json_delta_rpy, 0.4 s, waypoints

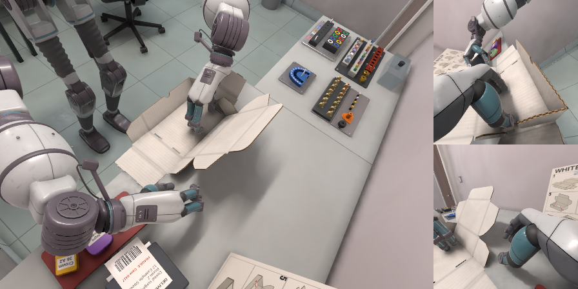R 810 -288 898, -4 68 -73, 89 36 28, 40, tips 21 28 153, 30 88 155, 6 88 154. L 706 -54 874, 21 -1 -98, -12 99 -3, 70, tips 20 -12 153, 30 -103 155, 6 -103 154. Base. Camera 926 -480 1498, -18 50 -85, 80 58 18

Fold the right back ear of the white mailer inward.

{"right": {"position": {"x": 27.9, "y": 34.5, "z": -6.9}, "rotation": {"roll": 4.3, "pitch": 13.7, "yaw": -8.6}, "thumb": {"thumb_x": 0.1, "thumb_y": -0.5, "thumb_z": 0.1}, "index": {"index_x": 0.0, "index_y": 0.1, "index_z": 0.0}, "middle": {"middle_x": 0.0, "middle_y": 0.2, "middle_z": 0.1}}, "left": {"position": {"x": 1.1, "y": 0.3, "z": -7.4}, "rotation": {"roll": -1.1, "pitch": 0.0, "yaw": -0.1}, "thumb": {"thumb_x": 3.1, "thumb_y": -0.7, "thumb_z": 0.2}, "index": {"index_x": 0.0, "index_y": -0.2, "index_z": 0.0}, "middle": {"middle_x": 0.0, "middle_y": -0.2, "middle_z": 0.0}}, "base": {"forward": -0.1, "left": 0.0, "turn_left": 0.0}}
